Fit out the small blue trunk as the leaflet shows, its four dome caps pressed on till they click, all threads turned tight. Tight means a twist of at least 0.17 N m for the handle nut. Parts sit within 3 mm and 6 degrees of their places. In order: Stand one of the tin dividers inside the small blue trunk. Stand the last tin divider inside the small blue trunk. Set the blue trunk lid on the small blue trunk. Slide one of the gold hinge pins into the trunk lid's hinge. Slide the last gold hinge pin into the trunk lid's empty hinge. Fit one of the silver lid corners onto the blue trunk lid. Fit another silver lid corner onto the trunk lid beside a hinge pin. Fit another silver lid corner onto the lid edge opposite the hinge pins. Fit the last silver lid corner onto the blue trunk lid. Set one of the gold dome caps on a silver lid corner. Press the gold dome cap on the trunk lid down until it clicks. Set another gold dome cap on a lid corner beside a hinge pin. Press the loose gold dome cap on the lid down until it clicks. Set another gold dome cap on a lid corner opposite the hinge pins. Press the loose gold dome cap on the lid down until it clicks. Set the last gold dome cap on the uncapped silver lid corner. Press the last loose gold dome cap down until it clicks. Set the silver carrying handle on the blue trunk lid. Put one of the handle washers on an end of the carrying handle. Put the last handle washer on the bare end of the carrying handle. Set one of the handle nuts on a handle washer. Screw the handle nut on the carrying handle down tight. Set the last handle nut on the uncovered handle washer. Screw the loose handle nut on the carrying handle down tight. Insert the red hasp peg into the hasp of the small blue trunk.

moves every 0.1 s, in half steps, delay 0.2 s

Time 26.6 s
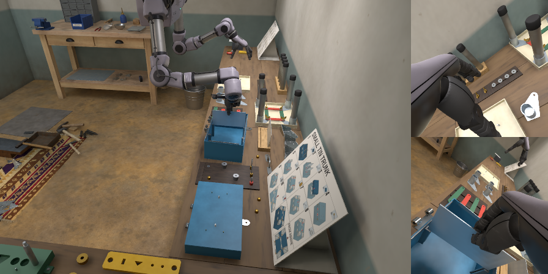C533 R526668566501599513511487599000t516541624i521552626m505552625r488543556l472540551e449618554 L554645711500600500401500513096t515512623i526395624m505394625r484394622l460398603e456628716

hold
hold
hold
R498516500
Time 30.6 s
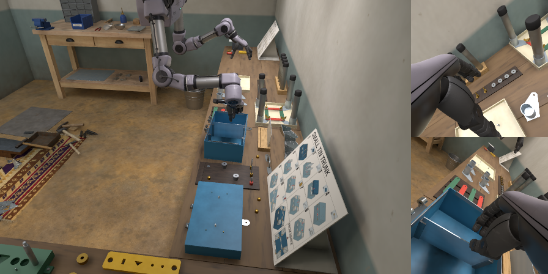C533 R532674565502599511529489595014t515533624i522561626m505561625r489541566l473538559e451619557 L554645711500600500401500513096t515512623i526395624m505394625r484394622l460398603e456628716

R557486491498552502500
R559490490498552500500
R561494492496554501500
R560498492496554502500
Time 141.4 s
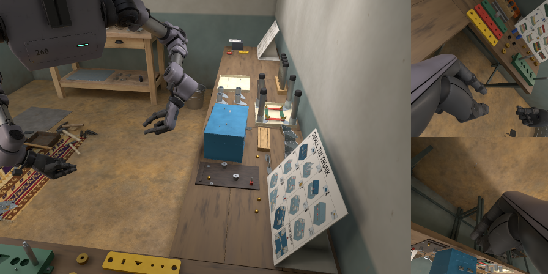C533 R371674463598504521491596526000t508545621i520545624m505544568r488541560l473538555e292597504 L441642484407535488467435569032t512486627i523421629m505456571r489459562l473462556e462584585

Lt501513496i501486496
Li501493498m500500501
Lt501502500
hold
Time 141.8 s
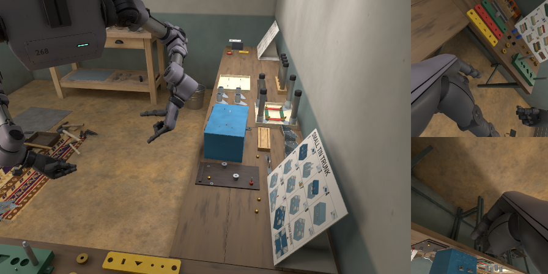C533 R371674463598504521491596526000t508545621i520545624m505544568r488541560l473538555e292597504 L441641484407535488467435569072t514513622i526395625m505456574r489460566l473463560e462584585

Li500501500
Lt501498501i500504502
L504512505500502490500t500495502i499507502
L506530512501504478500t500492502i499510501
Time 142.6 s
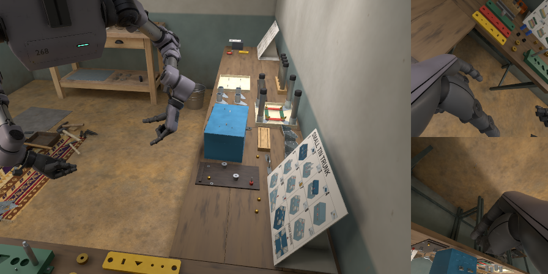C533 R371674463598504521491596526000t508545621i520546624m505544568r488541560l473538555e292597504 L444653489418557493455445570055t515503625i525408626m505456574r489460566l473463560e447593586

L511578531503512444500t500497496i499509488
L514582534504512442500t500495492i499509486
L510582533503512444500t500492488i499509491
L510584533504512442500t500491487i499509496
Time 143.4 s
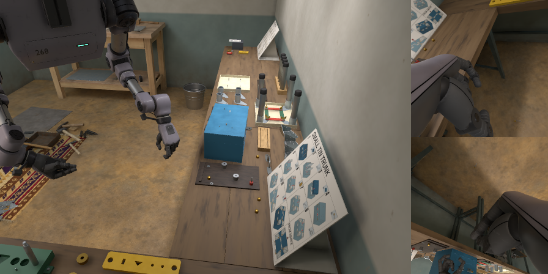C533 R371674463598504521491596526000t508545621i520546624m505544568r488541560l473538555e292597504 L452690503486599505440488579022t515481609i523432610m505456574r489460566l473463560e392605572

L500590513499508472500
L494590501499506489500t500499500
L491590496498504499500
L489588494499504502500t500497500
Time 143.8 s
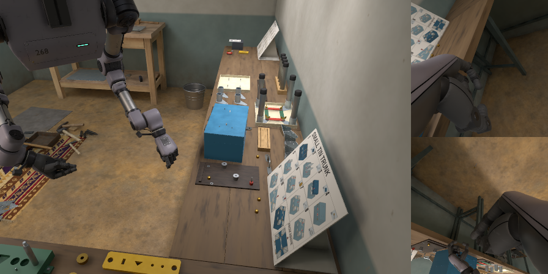C533 R371675463598504521491596526000t508545621i520546624m505544568r488541560l473538555e292597504 L453709507508600505443500583015t516476608i523435610m505456574r489460566l473463560e390609564

L485590496498504503500t500500499i500502499
L484586495498504503500i500501500
L479586494496504505500t500501500
L474584495497504508500t500497499i500502499m500500499r500500499l500500499
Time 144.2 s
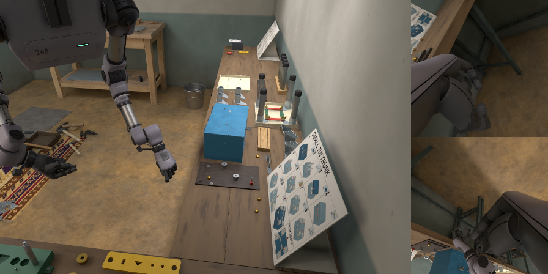C533 R371674463598504521491596526000t508545621i520546624m505544568r488541560l473538555e292597504 L450729505506600503446500584013t516474608i522436609m505456574r489460566l473463560e396617554

Rt502501500 L472570497497506508500t501493499i500505498m500500497r500500497l500500497
L477550497497504508500t500499500i500499500m500501500r500500501l500499500
L484530498498502506500t500501501m500500501l500500501
Lr500500502
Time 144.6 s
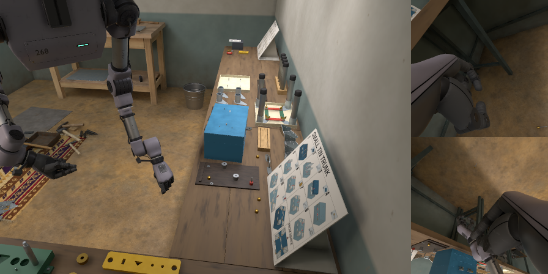C533 R371674463598504521491596526000t509545621i520546624m505544568r488541560l473538555e292597504 L444744504501600500449500586008t516470607i522438608m505456573r489460564l473463558e404623543

Li500499501
Rt501500500
hold
R500502500 L500502500
R500508500e500508500 L500508500e500508500
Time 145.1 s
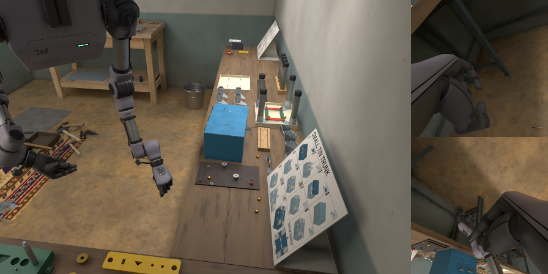C533 R371674463598504521491596526000t509545621i520546624m505544568r488541560l473538555e292597504 L443745504500600500449500586012t516473608i523435610m505456574r489460566l473463560e406624541

R500514500e500514500 L500514500e499514502
R500520500e500522500 L500520500e499522502
R500526500e500526500 L500526500e499526502
R500534500e500534500 L500534500e499534502
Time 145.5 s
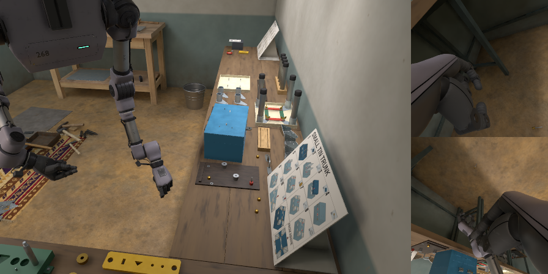C533 R371677463598504521491596526000t509545621i520546624m505544568r488541560l473538555e292600504 L443748504500600500449500586012t516473608i523435610m505456574r489460566l473463560e406627541

R500538500e500538500 L500538500e499538502
R500544500e500542500 L499544502e502542497
R500550500e502546497 L500550500e509546489
R500548500e502544497 L501550498e509546489
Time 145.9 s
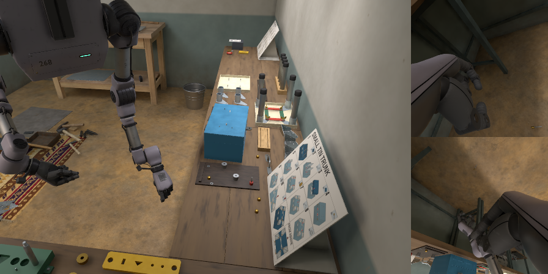C533 R371686463598504521491596526000t509545621i520546624m505544568r488541560l473538555e293608504 L443757504500600500449500586012t516473608i523435610m505456574r489460566l473463560e406635541

R500546500e501544498 L501546498e505544494
R500540500e500540500 L500540500e500540500
R500538500e500540500 L499538502e499540502
R500540500e500540500 L500540500e500540500
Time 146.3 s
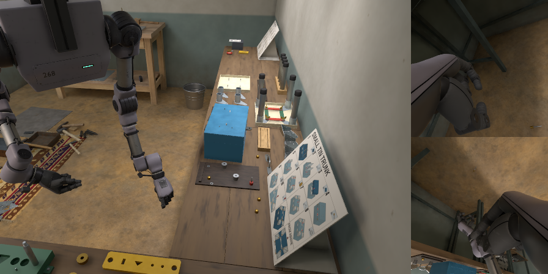C533 R371696463598504521491596526000t509545621i520546624m505544568r488541560l473538555e293617503 L443767504500600500449500586012t516473608i523435610m505456574r489460566l473463560e407645539

R500538500e500540500 L500540500e499540502
R500540500e500540500 L500540500e499540502
R500542500e500542500 L499542502e501540498
R500540500e500540500 L500540500e500540500
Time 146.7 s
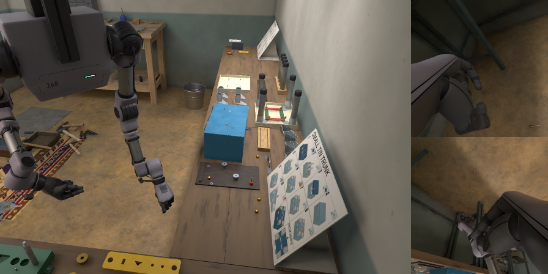C533 R371705463598504521491596526000t509545621i520546624m505544568r488541560l473538555e293626504 L443775504500600500449500586012t516473608i523435610m505456574r489460566l473463560e407653539

R501538498e500540500 L501538498e498540503
R500540500e500540500 L500540500e500540500
R500542500e500542500 L500542500e501542498
R500540500e500540500 L501540498e500540500
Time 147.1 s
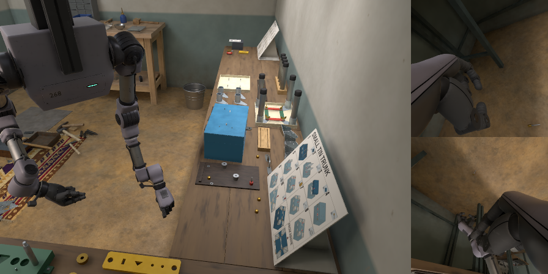C533 R371714463598504521491596526000t509545621i520546624m505544568r488541560l473538555e293635503 L443784504500600500449500586012t516473608i523435610m505456574r489460566l473463560e407662539

R500540500e500540500 L499540502e499540502
R500538500e500540500 L499538502e499540502
R500538500e500540500 L500538500e499540502
R500538500e500540500 L500538500e499540502
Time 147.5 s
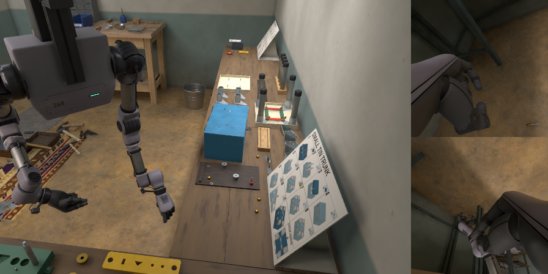C533 R371723463598504521491596526000t509545621i520546624m505544568r488541560l473538555e293644503 L443793504500600500449500586012t516473608i523435610m505456574r489460566l473463560e407671539

R500540500e500540500 L500540500e499540502
R500542500e500542500 L500542500e502542497
R500542500e500540500 L501542498e502542497
R500540500e500542500 L501540498e500542500
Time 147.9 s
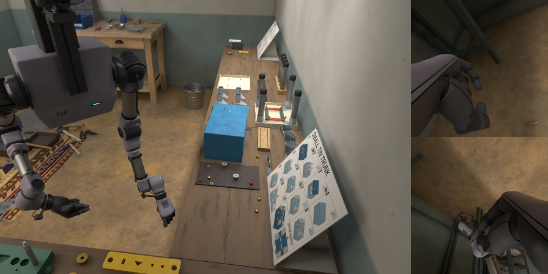C533 R371731463598504521491596526000t509545621i520546624m505544568r488541560l473538555e293653503 L443802504500600500449500586012t516473608i523435610m505456574r489460566l473463560e407680539

R500536500e499538502 L500536500e496538505
R499540502e500540500 L499540502e500540500
R500542500e500542500 L500542500e501542498
R501542498e500542500 L501542498e501542498
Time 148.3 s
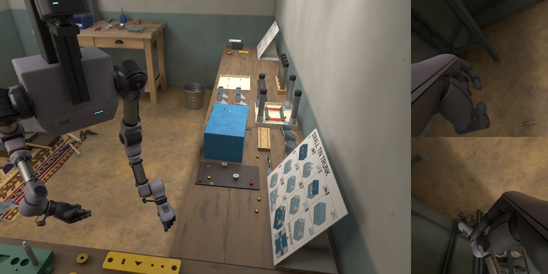C533 R371740464598504521491596526000t509545621i520546624m505544568r488541560l473538555e293661504 L443811504500600500449500586012t516473608i523435610m505456574r489460566l473463560e407689539

R501542498e500542500 L500542500e501540498
R500540500e500540500 L499540502e499540502
R500538500e499538502 L499538502e498540503
R499542502e500540500 L500542500e500542500
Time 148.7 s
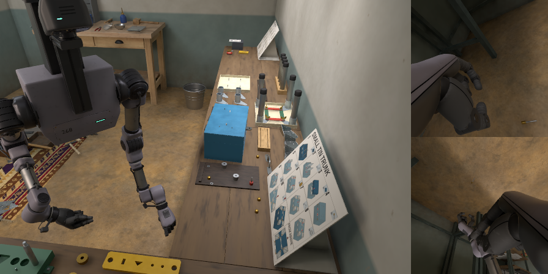C533 R371749463598504521491596526000t509545621i520546624m505544568r488541560l473538555e293671503 L443820504500600500449500586012t516473608i523435610m505456574r489460566l473463560e407698539

R500544500i500502501e500542500 L501544498e501544498
R501542498e500542500 L501542498e500542500
R500540500e500540500 L499540502e498540503
R499540502e500540500 L499540502e499540502
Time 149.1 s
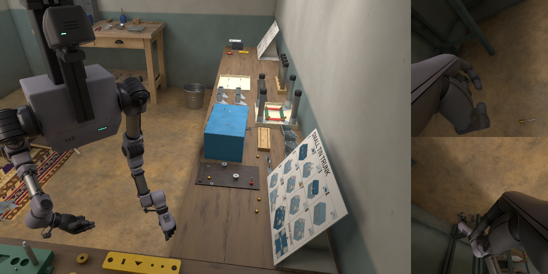C533 R371758463598504521491596526000t509545621i520547625m505544568r488541560l473538555e293680503 L443829504500600500449500586012t516473608i523435610m505456574r489460566l473463560e407707539

R499542502e500542500 L500542500e500542500
R500542500e500542500 L501542498e500542500
R501538498e499540502 L501538498e496540505
R500532500e498538503 L500532500e491538511
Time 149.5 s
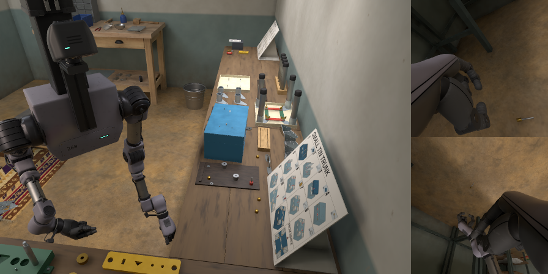C533 R371767463598504521491596526000t509545621i520547625m505544568r488541560l473538555e293689504 L443838504500600500449500586012t516473608i523435610m505456574r489460566l473463560e407716539

R499526502e499532504 L499526502e490532513
R499520502e500524503 L499520502e495524506
R500516500e500516500 L500514500e500514500
L503508500e502506497
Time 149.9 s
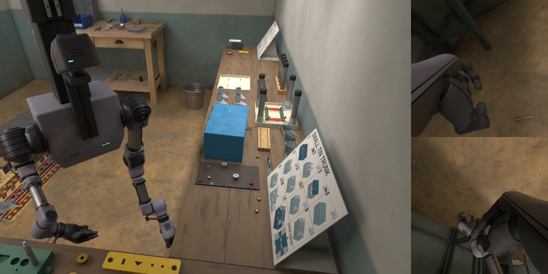C533 R371773464598504521491596526000t509546621i520547625m505544568r488541560l473538555e292696504 L443844504500600500449500586012t516473608i523435610m505456574r489460566l473463560e405723542

hold
hold
hold
R500502500
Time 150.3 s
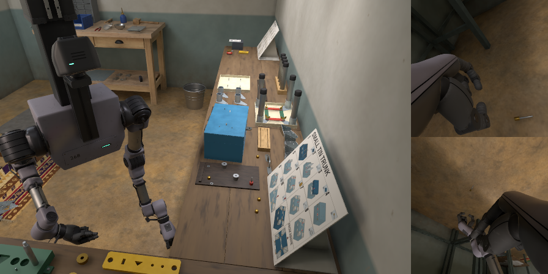C533 R371774463598504521491596526000t509546621i520547625m505544568r488541560l473538555e292696504 L443845504500600500449500586012t516473608i523435610m505456574r489460566l473463560e406724541

R500508500e500508500 L500506500e500506500
R500516500e500516500 L500516500e500516500
R500526500i500499500e500526500 L500526500e500526500
R500534500i500499500e500536500 L500536500e500536500
R500542500i500500499e500542500 L498544499e501542498
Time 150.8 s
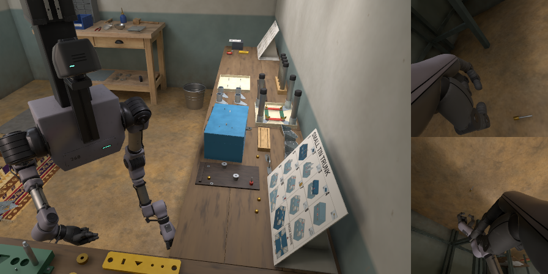C533 R371778463598504521491596526000t509545621i520547625m505544568r488541560l473538555e292700504 L443848504500600500449500586012t516473608i523435610m505456574r489460566l473463560e406727541

R500550500i500501500e502546497 L498550499e506546492
R500552500e502548497 L500552500e510546487
R500546500e501544498 L501546498e505544494
R501542498e500542500 L501540498e500540500
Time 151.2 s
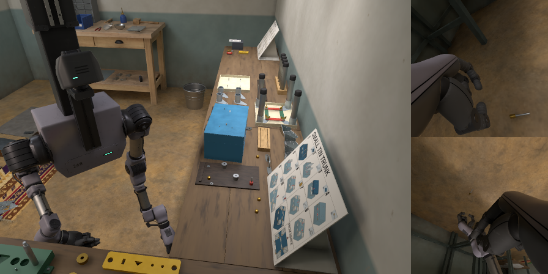C533 R371788463598504521491596526000t509546621i520547624m505544568r488541560l473538555e293710504 L443859504500600500449500586012t516473608i523435610m505456574r489460566l473463560e407737539

R500540500e500542500 L499540502e500540500
R500542500e500540500 L499542502e501540498
R500540500e502540501 L500540500e500540500
R500538500e500540503 L500538500e498540503
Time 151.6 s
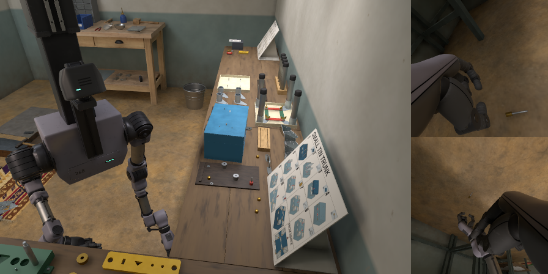C533 R371797463598504521491596526000t509546621i520547624m505544568r488541560l473538555e293719503 L443868504500600500449500586012t516473608i523435610m505456574r489460566l473463560e407746539

R500540500e500540500 L500540500e499540502
R500540500e500540500 L500540500e499540502
R500540500e500542500 L500542500e500542500
R500542500e500542500 L500542500e500542500
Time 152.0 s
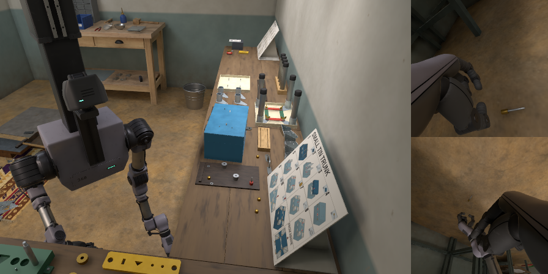C533 R371806463598504521491596526000t509546621i520547624m505544568r488541560l473538555e293727503 L443877504500600500449500586012t516473608i523435610m505456574r489460566l473463560e407755539

R500542500e500542500 L500540500e500542500
R500540500e500542500 L500540500e500540500
R500538500e500540500 L500540500e499540502
R500542500e500542500 L500542500e501542498
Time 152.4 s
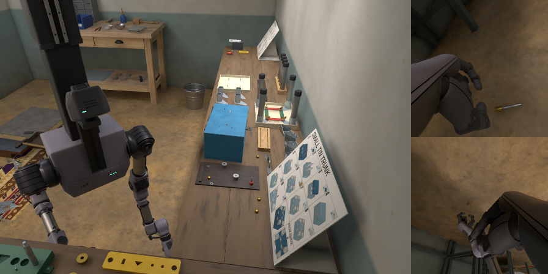C533 R371815463598504521491596526000t509546621i520547624m505544568r488541560l473538555e293736503 L443886504500600500449500586012t516473608i523435610m505456574r489460566l473463560e407764539

R500542500e500542500 L500542500e501542498
R500540500e500540500 L500538500e500540500
R500540500e500540500 L500538500e499540502
R500534500e499538502 L500536500e496538505
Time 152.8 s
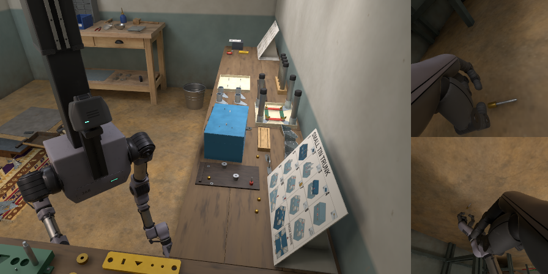C533 R371824463598504521491596526000t509546621i520547624m505544568r488541560l473538555e293745503 L443895504500600500449500586012t516473608i523435610m505456574r489460566l473463560e407773539

R500530500e498536506 L500530500e490536513
R500520500e499524504 L500518500e490524513
L499510502e496512505
hold
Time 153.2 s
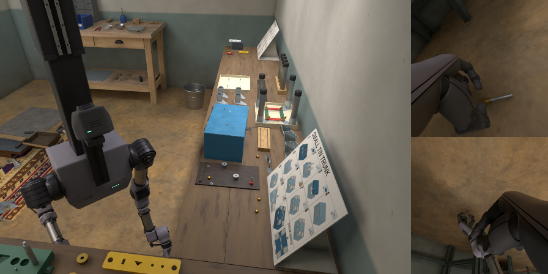C533 R371830463598504521491596526000t509546621i520547624m505544568r488541560l473538555e292753504 L443901504500600500449500586012t516473608i523435610m505456574r489460566l473463560e405780541

Ri500499500
hold
Rt501500501
hold
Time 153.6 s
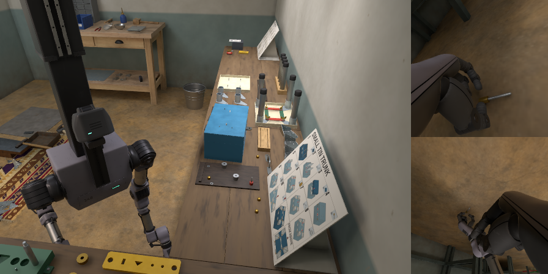C533 R371830463598504521491596526000t509546621i520547624m505544568r488541560l473538555e292753504 L443901504500600500449500586012t516473608i523435610m505456574r489460566l473463560e405780541

L504508501
L508518499
L510520497
L507516498
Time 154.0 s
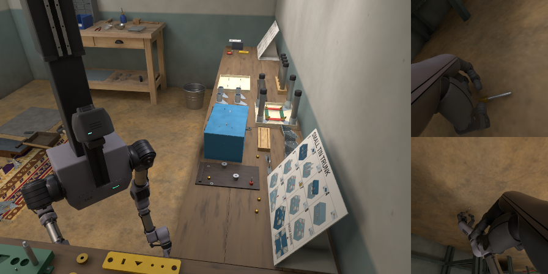C533 R371830464598504521491596526000t509546622i520547624m505544568r488541560l473538555e292753504 L444903504500600500449500586012t516473608i523435610m505456574r489460566l473463560e408781539

L500514500
L498514503
L499510502
L500504500
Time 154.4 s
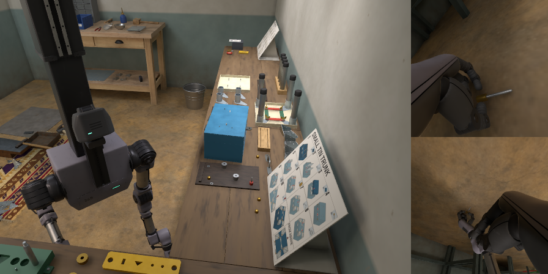C533 R371830463598504521491596526000t509546622i520547624m505544568r488541560l473538555e292753504 L445906504500600500449500586012t516473608i523435610m505456574r489460566l473463560e411782534

hold
hold
Rt502501500
hold
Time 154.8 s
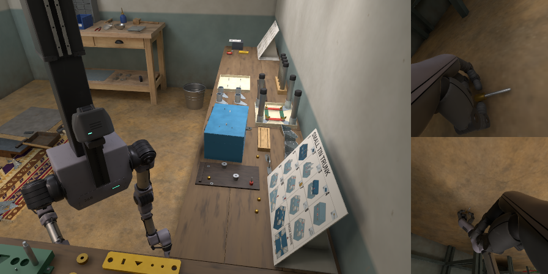C533 R371830463598504521491596526000t509546622i520547625m505544568r488541560l473538555e292753504 L445907504500600500449500586012t516473608i523435610m505456574r489460566l473463560e412783534

hold
Rt501500500 L498500499
hold
hold
hold
L500502500
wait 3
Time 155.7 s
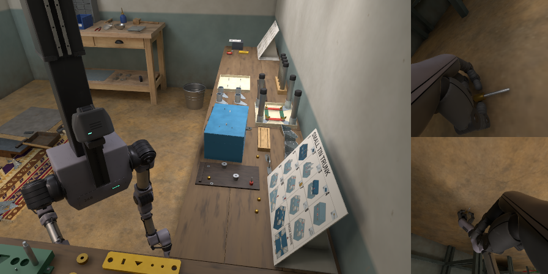C533 R371830463598504521491596526000t509546622i520547625m505544568r488541560l473538555e292753504 L444907504500600500449500586012t516473608i523435610m505456574r489460566l473463560e412783533

L499502502
hold
L500502500
hold
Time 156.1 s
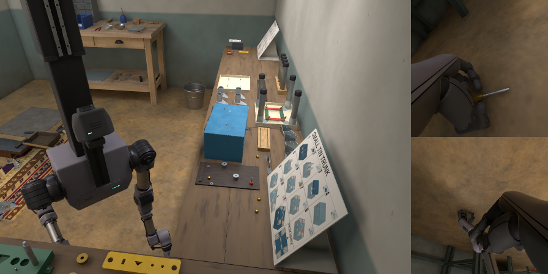C533 R371830463598504521491596526000t509546622i520547625m505544568r488541560l473538555e292753504 L444907504500600500449500586012t516473608i522435610m505456574r489460566l473463560e412783533

hold
L500502500
Lt500499500i500499500
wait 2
R500500500i500501500 L500502500t500496500i500503500
Ri500501500 Lt500495500i500504500
Ri500501500
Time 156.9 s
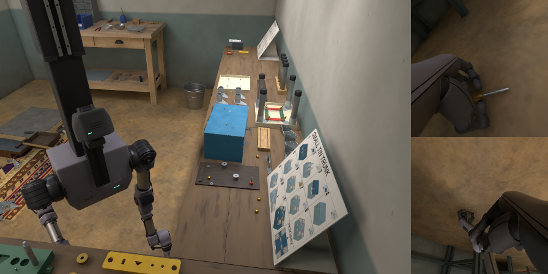C533 R371830463598504521491596526000t509546622i520547625m505544568r488541560l473538555e292753504 L444907504500600500449500586011t516472608i523435609m505456574r489460566l473463560e413783532

Ri500499500 Li500504501
Ri500499500 Li500504501
Lt500498500i500504500
Lt500497500i500505500
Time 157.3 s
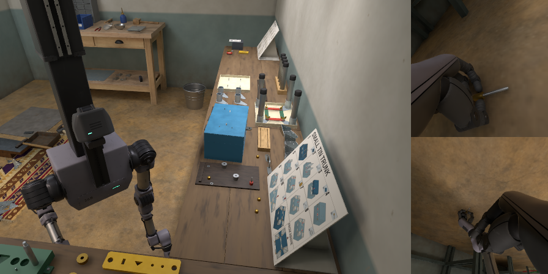C533 R371830463598504521491596526000t509546621i520548625m505544568r488541560l473538555e292753504 L445907503500600500449500586004t516467608i522440609m505456574r489460566l473463560e413783532

Li500505500
Lt500501500i500500501
Lt500499499i500502499m500500499r500500499l500500499
Rm500500501r500500501 Lt500496498i500504497m500500497r500500497l500500497
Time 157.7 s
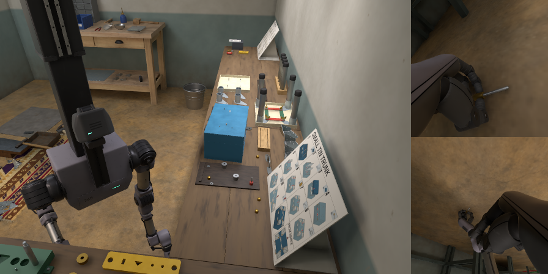C533 R371830463598504521491596526000t509546622i520547625m505544568r488541560l473538555e292753504 L445907503500600500449500586002t516467608i522443610m505456574r489460566l473463560e413783532

hold
Li500504498m500500497r500500497l500500497
Lt501496499m500500497r500500497l500500498
Lm500500497r500500497l500500498
Lm500500497r500500497l500500498
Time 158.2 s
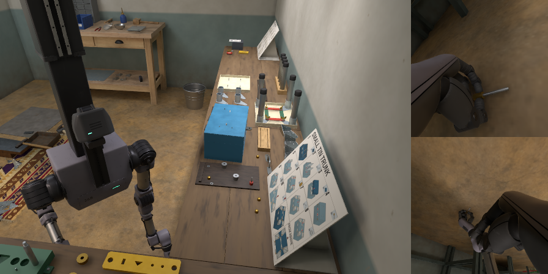C533 R371830463598504521491596526000t509546622i520547625m505544569r488541561l473538555e292753504 L444907504500600500449500586000t515465607i522443608m505456571r489460563l473463556e413783532

hold
Lm500500497r500499497l500499498
hold
Lm500500497r500499498l500499498
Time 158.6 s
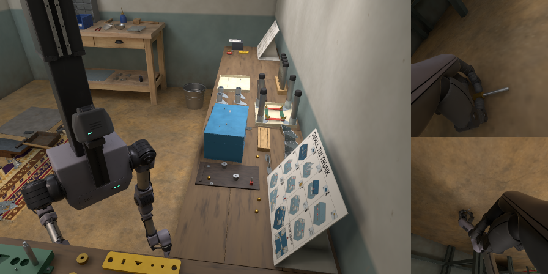C533 R371830463598504521491596526000t509546622i520547625m505544569r488541561l473538555e292753504 L444907504500600500449500586000t515465607i522443609m505456567r489460559l473462553e413783532

L500498500
Ri500501500 L500492500m500499498r500499499l500499499
Ri500501500 L500488500
Rt500498500 L500484500
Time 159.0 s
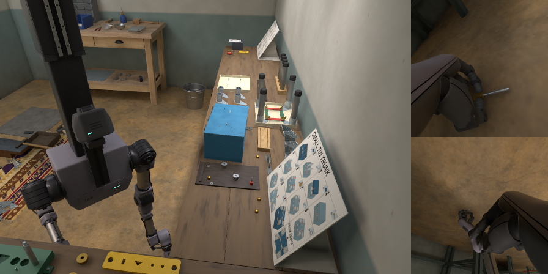C533 R371830463598504521491596526000t509546622i520547625m505544569r488541561l473538555e292753504 L444907504500600500449500586000t515465608i522443609m505456564r488458557l473461552e412783534

Ri500503501m500500501r500499501l500500501 L500478500i500505499r500499499l500499499
Rt501500500i500503501m500500502 L500470500
Rt501501500i500502501m500500501 L500472500
L499484502
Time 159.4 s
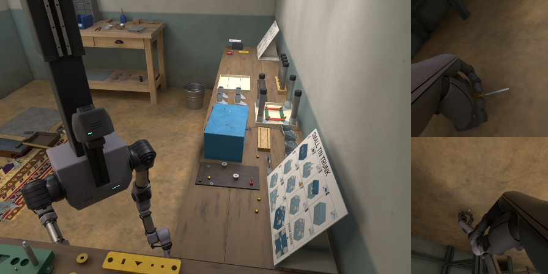C533 R371830463598504521491596526000t508544622i520546624m505543570r489540562l473538556e292753504 L444902503500600500449499586001t515465608i522444610m505455563r488457556l472460551e407780540

Rm500500499r500501499l500500499 L500496500
Rt501501500
Rm500500499
Rm500500499
